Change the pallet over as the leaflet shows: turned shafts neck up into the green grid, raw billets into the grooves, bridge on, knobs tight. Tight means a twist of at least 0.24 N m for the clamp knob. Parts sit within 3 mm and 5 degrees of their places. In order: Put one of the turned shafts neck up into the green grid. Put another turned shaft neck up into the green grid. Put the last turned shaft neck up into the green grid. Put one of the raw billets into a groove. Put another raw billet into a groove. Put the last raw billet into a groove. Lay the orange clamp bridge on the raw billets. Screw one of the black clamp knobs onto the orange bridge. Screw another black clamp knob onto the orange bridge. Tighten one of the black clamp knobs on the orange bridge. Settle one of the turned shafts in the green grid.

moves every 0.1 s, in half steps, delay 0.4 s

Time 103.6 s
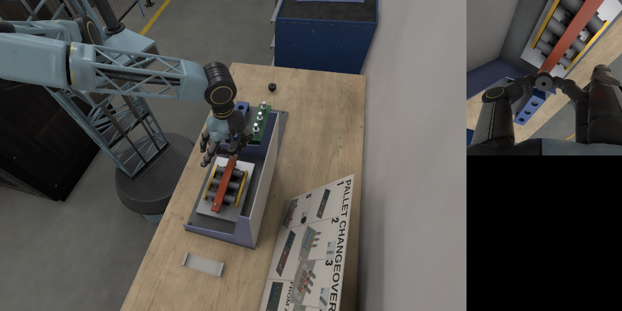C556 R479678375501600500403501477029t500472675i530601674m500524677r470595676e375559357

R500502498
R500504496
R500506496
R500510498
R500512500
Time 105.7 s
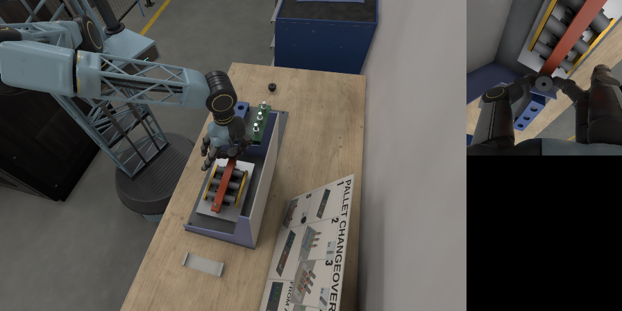C556 R478683374500600500401500486028t500473675i530601674m500524677r470595676e377561356

R498502500500592500500
R498504500500592502500
R498502502500594502500
R498502502500594500500
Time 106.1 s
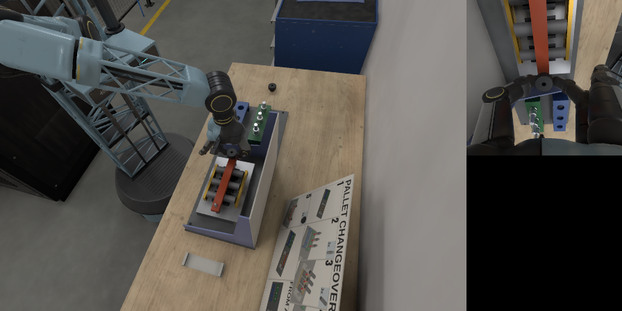C556 R478683374500600500412500548028t500473675i530601674m500525677r470595676e380554361

R498502502500592500500
R498502502502594500500
R500502502502582500500
R500498502500546500500
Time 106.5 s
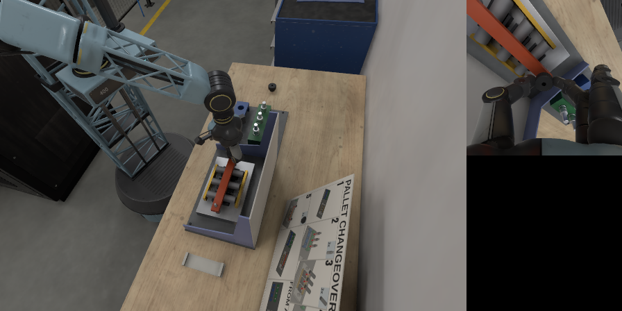C556 R478683375500600500462500592028t500473675i530601674m500525677r470595676e384546368

R498494502500514502500
hold
hold
hold
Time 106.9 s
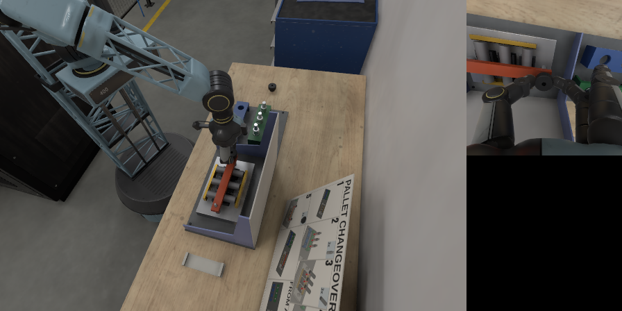C556 R478683375501600500526500597028t500473675i530601674m500524677r470595676e389539375

R503498506500492500500t500514496i500504498m500479493
R503498510500486500500t500502499i500501500m500496499
R492498519500482500500t500500499m500501500
R477500530500482500500t500501500e482492498
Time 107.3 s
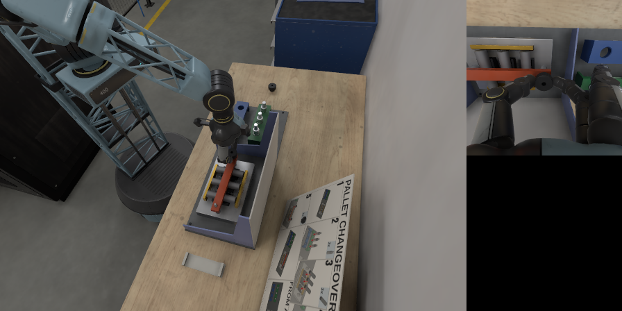C556 R478683375500600500532500595029t500472675i530601674m500524677r470595676e390539376

R473500540500482500500t500502499m500503500e482490502
R480500544500480500500t500504499e491488507
R496500545502480500500t500502499i500506497m500505500r500505497
R508498541502480500500
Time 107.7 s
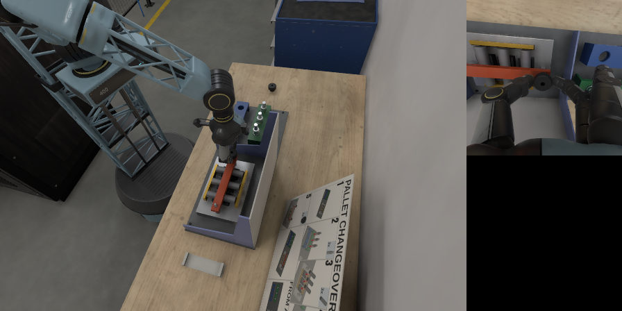C556 R478683376500600500525500597032t500468676i530602674m500524677r470595676e389539376

R521500532502480498500t500504498
R534500523500480498500i500501499
R543498510500480500500t500502499i500501500r500501500
R542500498500478500500t500498501
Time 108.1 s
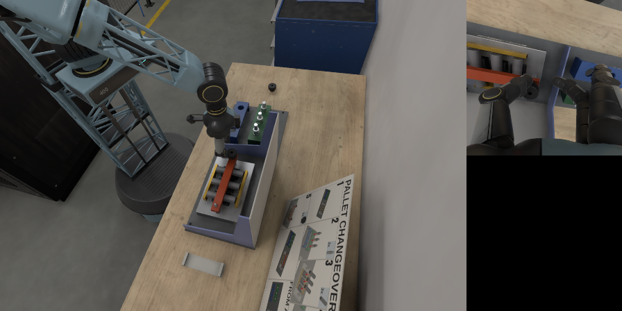C556 R473683384500600500512500599039t500465676i530601674m500527677r470596675e387536377

R533502487500478500500t500495502
R524502476500480500500t500493502
R515502467500482500500t500492502
R503502460502482500500t500491502
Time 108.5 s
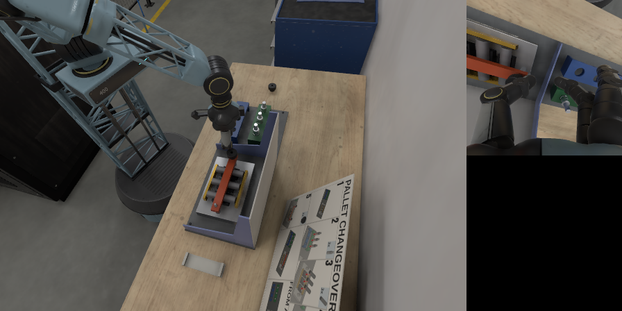C556 R478682389500600500500500600033t500473673i530605672m500530677r470600673e391538377

R486502459502482500500t500490503
R475502462500482500500t500490503
R459502469498484500500
R452504480500484500500
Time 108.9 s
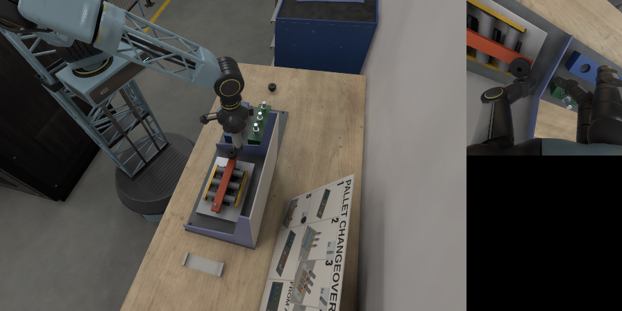C556 R484682386500600500486500599034t500473673i530606672m500530677r470600673e393543374

R453502494500484500500t500502500
R454500504500482500500t500504499
R461498515500482500500t500506499
R470500525500482500500t500508498
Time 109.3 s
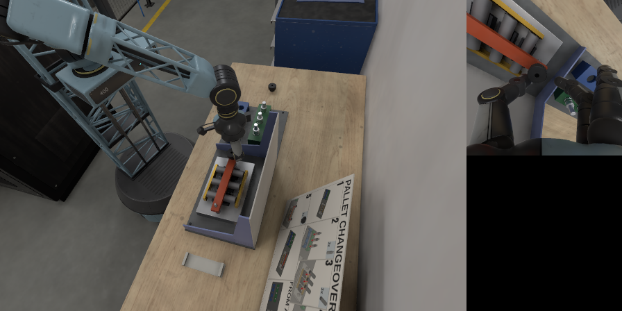C556 R480683378500600500472500596046t500461677i530606672m500530677r470600673e387544370

R483500532500482500500t500509498
R495500537502482500500t500510498
R511498537502480500500t500510498
R525498532500480500500t500507498
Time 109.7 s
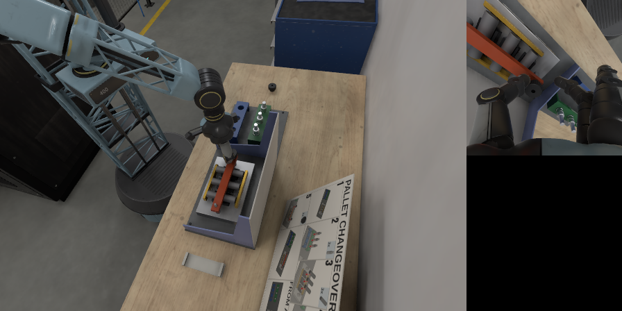C556 R471683378501600500461500592047t500460677i530606672m500530677r470600673e380542370

R534500523500480500500t500501500
R537502513500480500500t500497501
R534502497500480500500t500495502
R531502485500480500500t500494502
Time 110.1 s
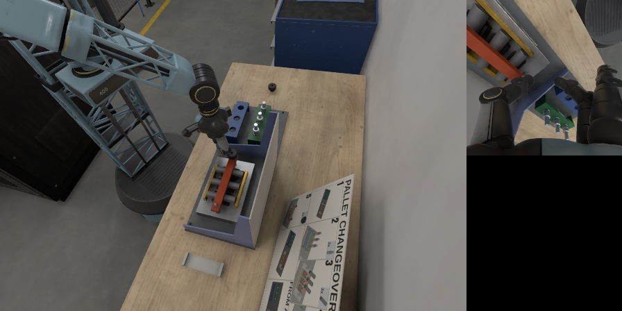C556 R468683384501600500450500587036t500471674i530606672m500530677r470600673e379541370

R524502472500482500500t500492502
R513502463500482500500t500491502
R500500456500482500500t500491502
R486502451500484500500t500491502
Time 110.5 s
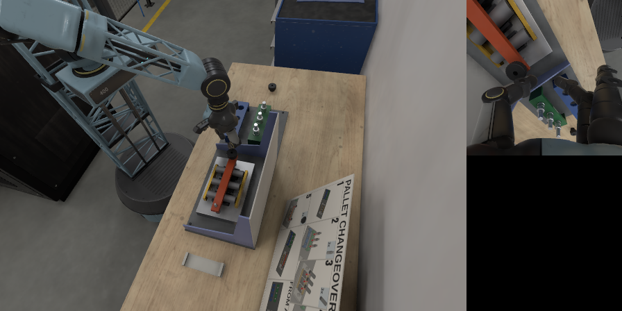C556 R475683388500600500439500579032t500475673i530606672m500530677r470600673e384544370

R472502452500486500500t500495501
R463502461500486500500e460510479
R460500477500484500500t500503499
R461500489500482500500t500506499
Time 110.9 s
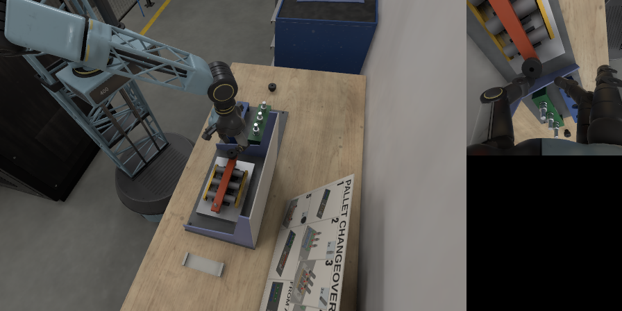C556 R479683382500600500428500569039t500467675i530606672m500530677r470600673e384548366

R462500501500482500500t500507499
R465500513500482502500t500509499
R474500524500482502500t500510498
R485500535500480500500t500510498
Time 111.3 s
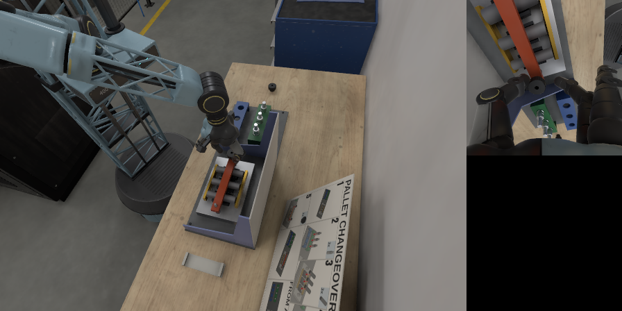C556 R473683374501600500421500561047t500460676i530606672m500530677r470600673e376550362

R499500540500480500500t500508498
R512500541500480500500
R523500532500480500500t500499501
R528500522500480500500t500495502
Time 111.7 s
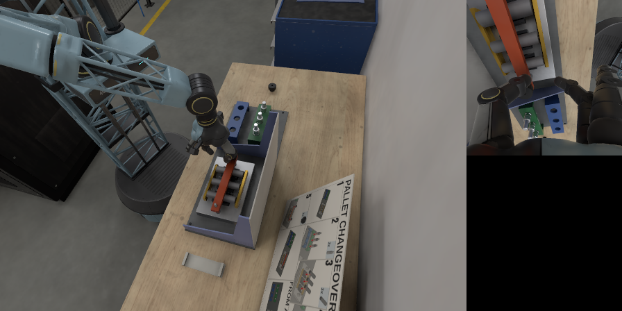C556 R465683375500600500414500551042t500464676i530606672m500530677r470600673e371549362

R533502509500480500500t500493502
R534502497500482500500t500493502
R532502481500482500500t500491502
R527502468500482500500t500490502
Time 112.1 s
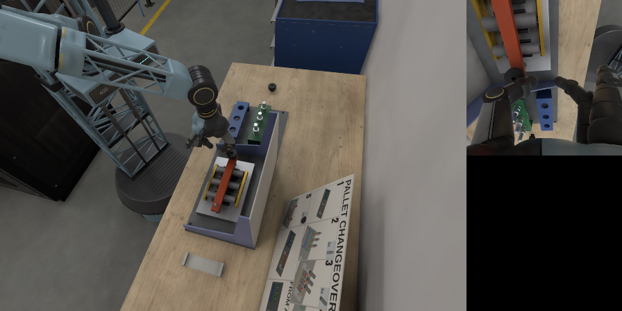C556 R467683382501600500408501539031t500475673i530606672m500530677r470600673e373548363

R516500454500482500500t500490502
R506502449500486500500t500493501
R497502464500492500500
Rt500502500
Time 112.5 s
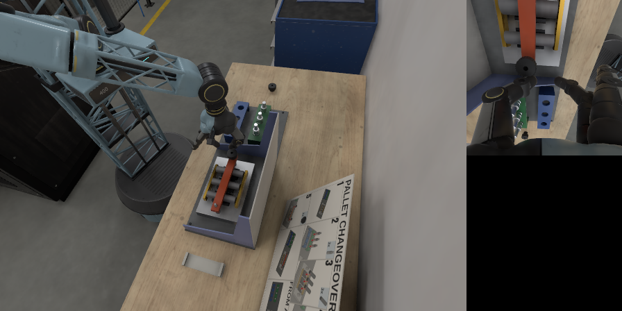C556 R473683383500600500403500526034t500473674i530606672m500530677r470600673e378552361

Rt500505499
R500500500t500506499
R498500498t500508499
R491500487t500508499
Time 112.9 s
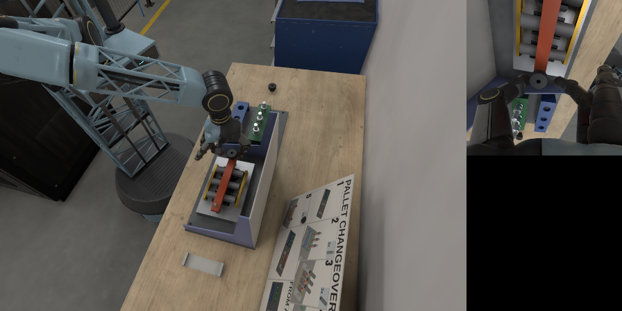C556 R476683375500600501401500515046t500460676i530606672m500530677r470600673e377556358

R480500474t500509498
R470500473t500510498
R462500481t500512498
R460500497t500513497
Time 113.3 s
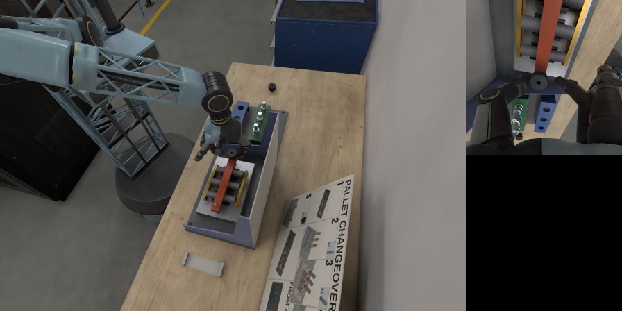C556 R476683375500600500401500515045t500461676i530606672m500530677r470600673e377556358

R461500513t500513497
R470500529t500512497
R481498538e490490505
R491500541t500502500
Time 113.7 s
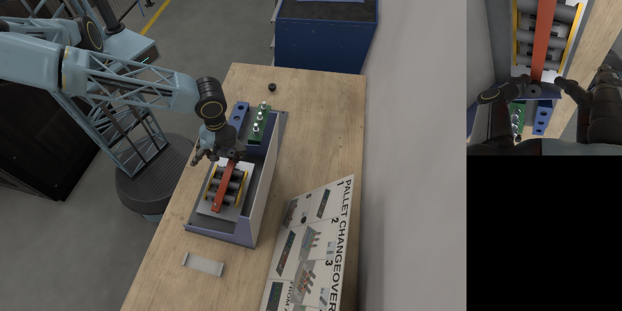C556 R471683370501600500401501516044t500462676i530606672m500530677r470600673e372556357

R503502540t500497501
R515500537t500495501
R525500530t500493502
R532500517t500491502
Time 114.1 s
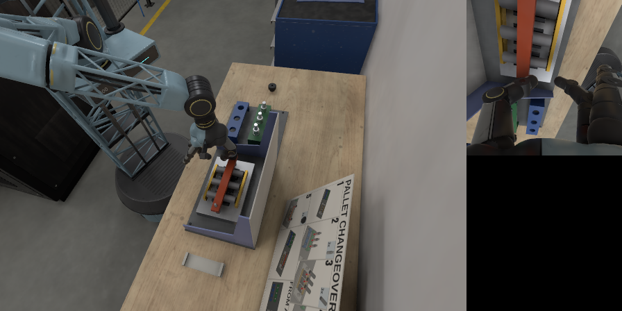C556 R465683374501600500401501516030t500476673i530606672m500530677r470600673e368553358

R537502505t500490502
R535502489t500489503
R530502473t500488503
R521500460t500489502
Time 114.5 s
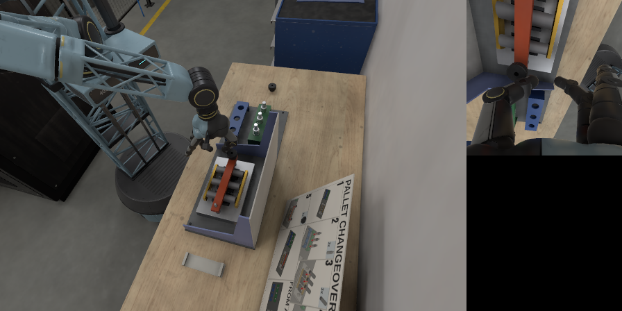C556 R467683381501600500401501515030t500476673i530606672m500530677r470600673e372552360

R510502453t500493501
R507504461t500497501
R510504481500496500500t500502500
R510502495500466500500t500504500
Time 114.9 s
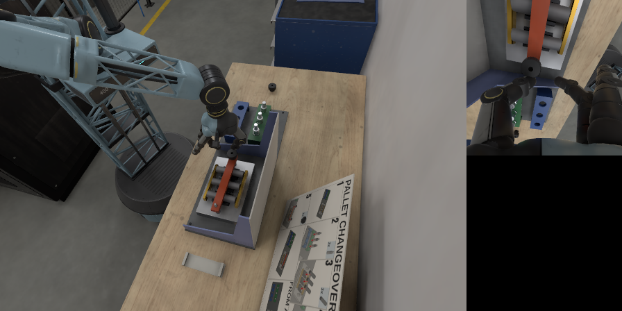C556 R474683382501600500401500514037t500469675i530606672m500530677r470600673e377555360

R506500499498436500500t500505499i500505497r500506497
R500500498498446500500i500511492m500501501r500513492
R500500500500476500500t500503500i500508494r500518488
Ri500506496
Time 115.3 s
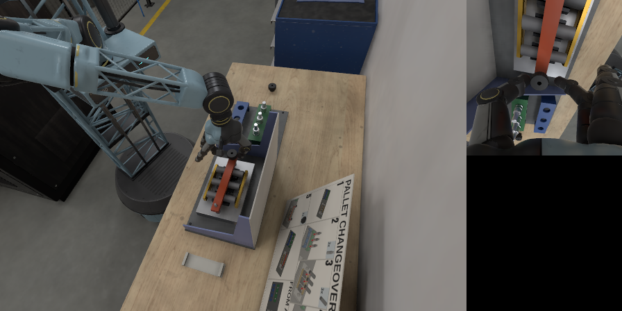C556 R477684375500600501401500513045t500461676i530606672m500530677r470600673e377558358

Ri500505496r500508494
Ri500513489m500499500r500508494
R502500502m500495500
R506500501m500495500
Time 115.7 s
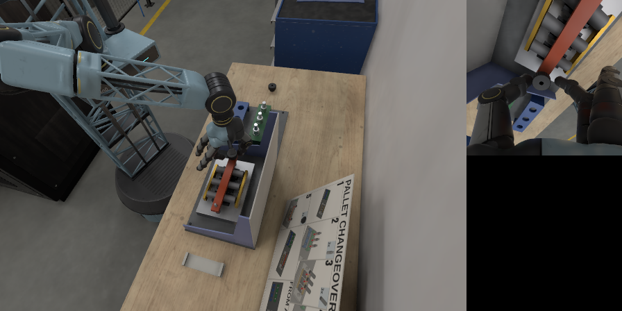C556 R477684374500600500402500480042t500465675i530611668m500531678r470612666e377561356

R506500501500504498500m500495500
R504500500500508498500m500495500
R500500500500510500500t500502500m500497499
R500500502500514500500t500508498i500496503m500488496r500497502
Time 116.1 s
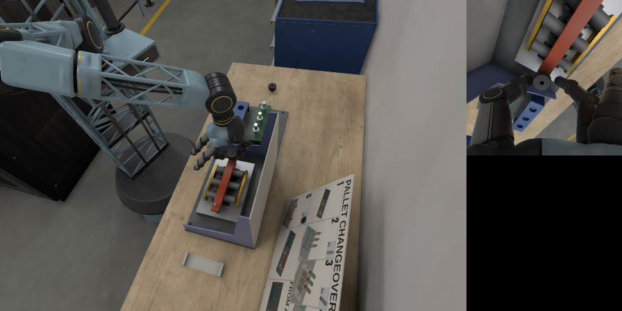C556 R478684375500600500402500480040t500466676i530622659m500530678r470625657e377561356

R502500502500526500500t500516495i500493506m500476490r500494505
R502498502500540500500t500522492i500493506m500466484r500493506e505490508
R502498502500546500500i500492506r500492506
R500498502500550500500t500521493i500492506m500465484r500492506
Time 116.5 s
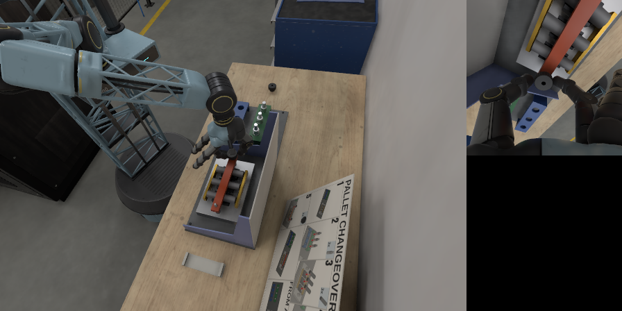C556 R478684375500600500401500485035t500467676i530625657m500526678r470625657e377561356

R500498502500550500500i500492506r500492506
R502498502500550500500i500492505r500492505
R502498500500552500500i500492505r500492505
R502498500502550500500i500492505r500492505
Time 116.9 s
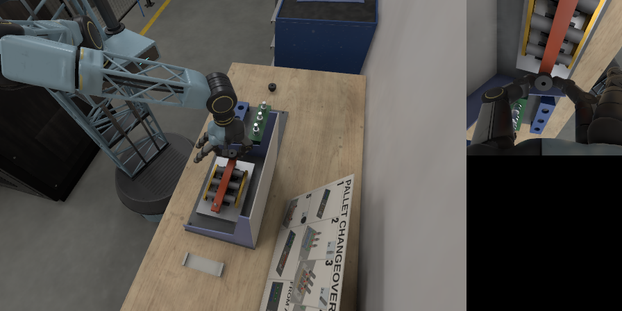C556 R478684375500600500400500510029t500472675i530617663m500524677r470617663e378559358

R502498500502540500500i500492505r500492505
R500500500500488500500
hold
hold
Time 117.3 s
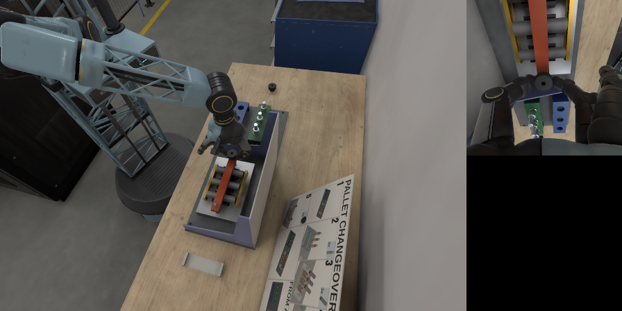C556 R478684375500600500410500544029t500471675i530607670m500524677r470607670e381554361

hold
hold
Rt500513496m500478492
R498502496t500502499m500496499
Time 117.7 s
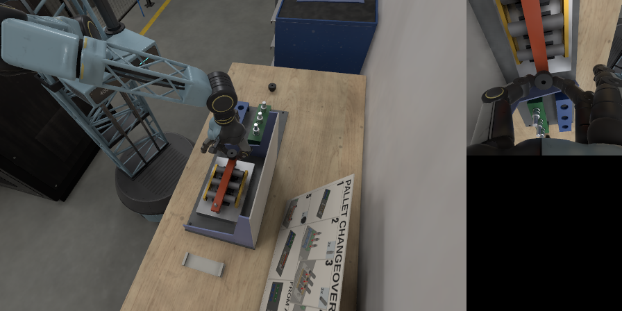C556 R479684375500600500412500547028t500472675i530599675m500523677r470599675e381554361

Rt500499500m500500501
Rm500501500
Rt500499500
R498500498m500500499
R500486500t500496500m500502499
R503470506498500500500t500491500i500512493m500509499r500512493
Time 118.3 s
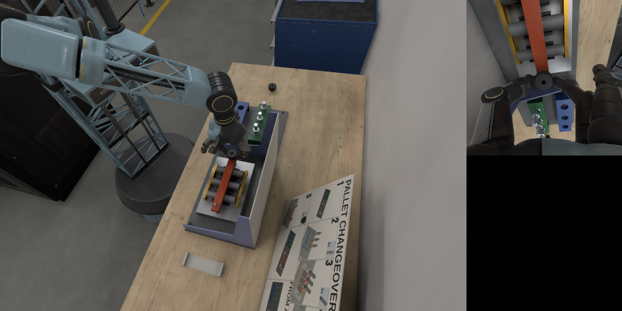C556 R479684375500600500412500548031t500470675i530599675m500525678r470599675e381554361

R508458521498504500500t500491500i500515491m500511500r500515491
R515456539498508500500t500495501i500514491m500507501r500514491
R527468562496512500500t500500501i500511492m500502501r500509493
R535484583494518501500i500509493r500506495
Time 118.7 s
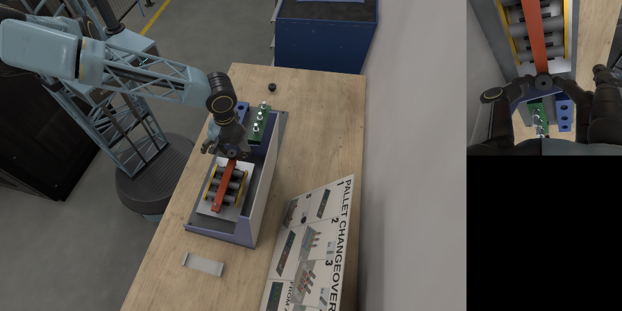C556 R478684375500600500412500547035t500468675i530599675m500527678r470599675e381554361

R543498603494522499500i500508494r500505496
R548504612494524499500i500506495r500507495e577484550
R548506614496524498500i500504496r500505496e581490553
R550506616496524498500r500505496e581492557
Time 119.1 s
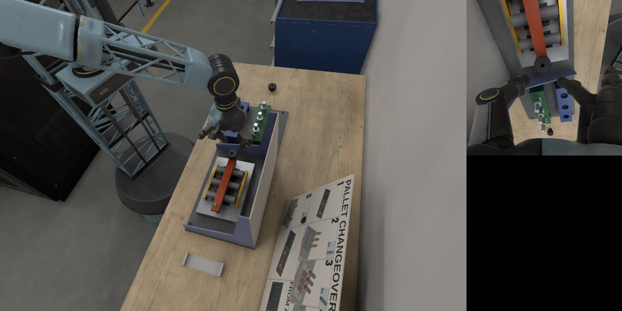C556 R481675382500600498415501552052t500461676i530615665m500536678r470615665e383547367

R550504616498522496500r500505496
R550506616498522496500r500504496
R552508612500522498500r500503497
R552510614502520498500
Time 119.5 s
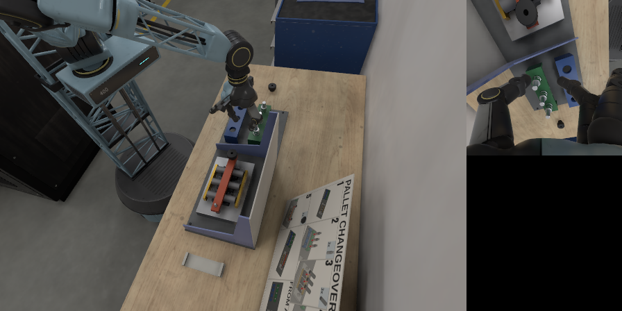C556 R491676405500600494425505566050t500463676i530623659m500536678r470619662e400543378

R552512612502518498500
R552512612504518498500
R552516614506518497500
R548520612506516499500e567536550
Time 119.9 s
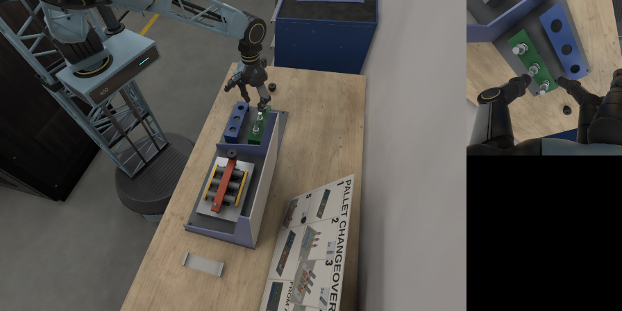C556 R502677429501600492438507578050t500463676i530624657m500536678r470624658e417543391

R543524607506516499500
R539534599508514499500
R529544576506510499500
R518548551504506500500
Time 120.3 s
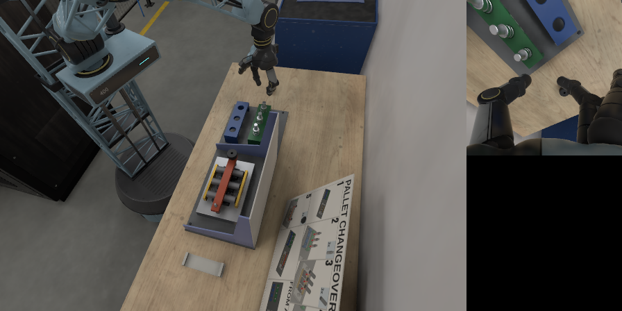C556 R513680454501600494449506586050t500463676i530624657m500536678r470624657e432548404

R510542525
R503530510
R500516500
hold
